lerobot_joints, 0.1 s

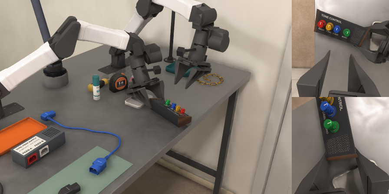R joints 62 61 47 62 120 -110, 426 130 18, 51 -11 -85, -19 -98 0, 59. L joints 3 39 61 79 71 91, 493 179 104, -1 -33 -95, -100 4 0, 45. Camera 1093 -727 638, -56 67 -48, 76 65 3
{"right_j1.pos": 62.0, "right_j2.pos": 61.2, "right_j3.pos": 46.8, "right_j4.pos": 62.1, "right_j5.pos": 120.1, "right_j6.pos": -109.5, "right_grip.pos": 79, "left_j1.pos": 3.2, "left_j2.pos": 39.1, "left_j3.pos": 61.3, "left_j4.pos": 79.4, "left_j5.pos": 71.0, "left_j6.pos": 90.6, "left_grip.pos": 60}

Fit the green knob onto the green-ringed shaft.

{"right_j1.pos": 62.4, "right_j2.pos": 62.5, "right_j3.pos": 42.9, "right_j4.pos": 64.0, "right_j5.pos": 119.6, "right_j6.pos": -109.2, "right_grip.pos": 100, "left_j1.pos": 0.7, "left_j2.pos": 40.4, "left_j3.pos": 56.9, "left_j4.pos": 82.8, "left_j5.pos": 70.7, "left_j6.pos": 88.2, "left_grip.pos": 60}
